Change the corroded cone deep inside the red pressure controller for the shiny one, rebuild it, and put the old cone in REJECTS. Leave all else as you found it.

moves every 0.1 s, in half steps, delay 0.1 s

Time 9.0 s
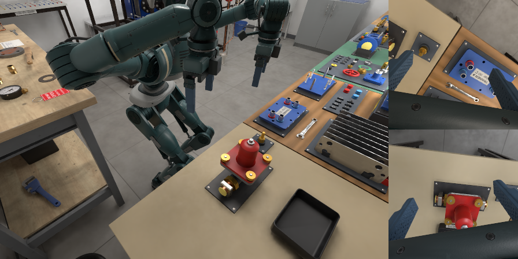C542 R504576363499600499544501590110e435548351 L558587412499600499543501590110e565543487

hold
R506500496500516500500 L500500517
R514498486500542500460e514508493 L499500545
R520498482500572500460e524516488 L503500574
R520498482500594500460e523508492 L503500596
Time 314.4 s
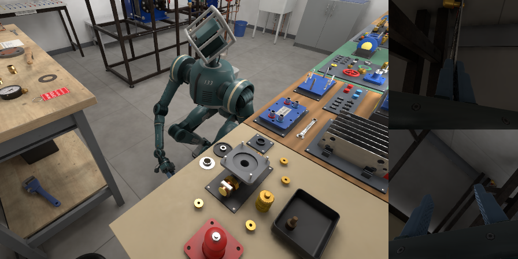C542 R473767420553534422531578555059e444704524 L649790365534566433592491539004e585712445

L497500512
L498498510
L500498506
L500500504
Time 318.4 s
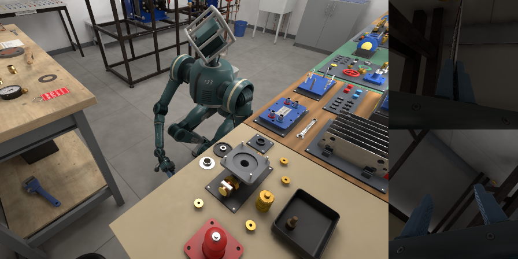C542 R473767423553534422531578555059e444704526 L649785372535566434592491539004e574713441

B485476499
B488480500
B493489500
hold
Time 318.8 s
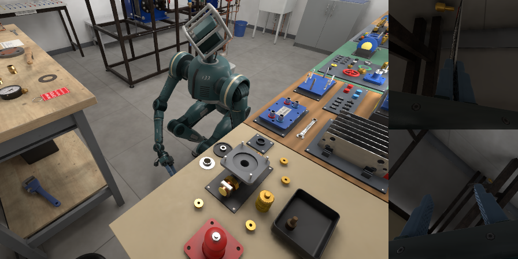C542 R470767434553534422531578555059e441704537 L646785383535566434592491539004e571713452

hold
hold
hold
hold
L507498488
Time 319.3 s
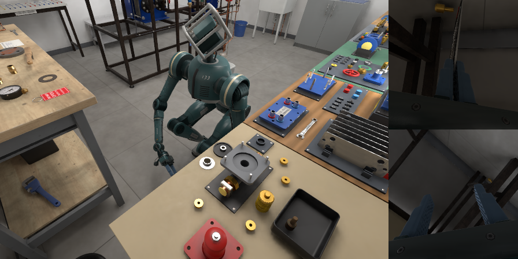C542 R470767434553534422531578555059e441704538 L647785383535566434592490539004e571713453

L513498477
L516496470
L516496470
L516496470
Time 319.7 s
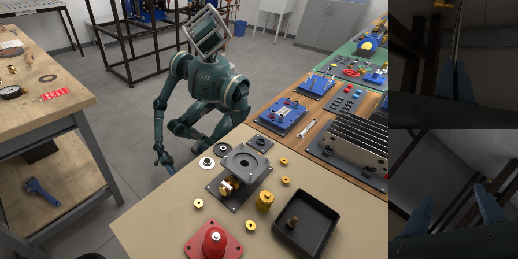C542 R470767434553534422531578555059e441704538 L649785379535566434592491539004e574711450

L514496475
L507498483
hold
hold
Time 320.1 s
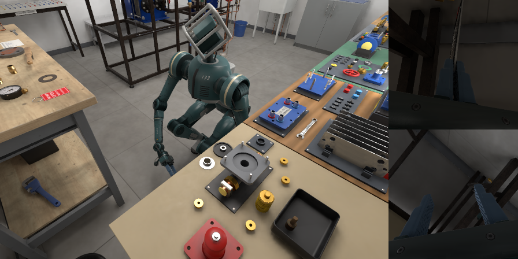C542 R470767434553534422531578555059e441704538 L652784374535566434592490539004e580708447

hold
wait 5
L490500494500504500500
L480498486500506500500
L475498481500508500500
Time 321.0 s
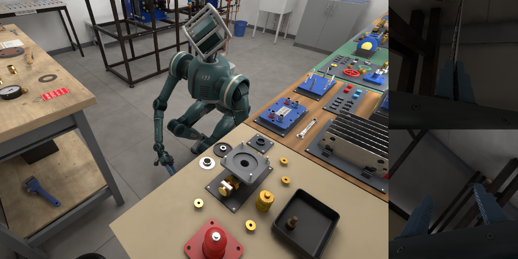C542 R470767434553534422531578555059e441704538 L651785373534566434592490538004e580708446

L474498483500508500500
L474500483498508499500
L474500483498508499500
L477506487500508500500
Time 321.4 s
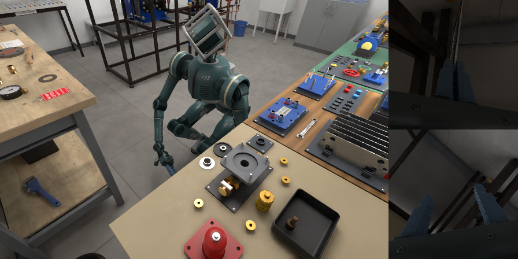C542 R470767434553534422531578555059e441704538 L645784370530566432594490533004e578709446

L482510491
L491512494
L497512497
L500512500
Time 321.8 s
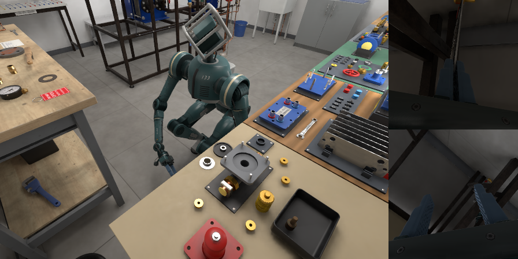C542 R470767434553534422531578555059e441704538 L642786367528567431595491529004e578708445

L500510500
L500506500
hold
L499500502
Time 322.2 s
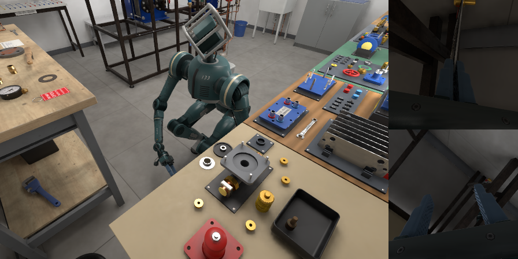C542 R470767434553534422531578555059e441704538 L642789367528567431595490529004e580707444

hold
hold
hold
L499498504
L498498506
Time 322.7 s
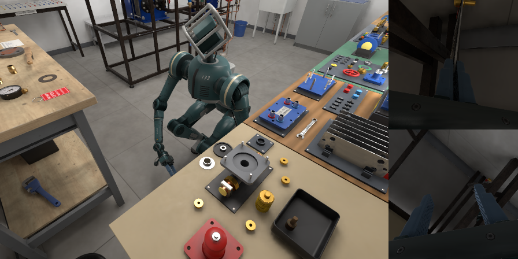C542 R470767434553534422531578555059e441704538 L642789368528567431595490529004e580708445

L495498507
L496498509
L496498511
L496500511
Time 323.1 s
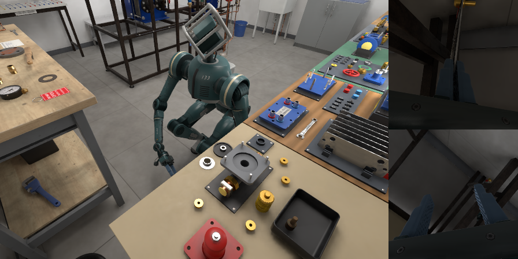C542 R470767434553534422531578555059e441704538 L641788369528567431595490529004e578709446

L496500511
L496498509
L496500509
L497498507
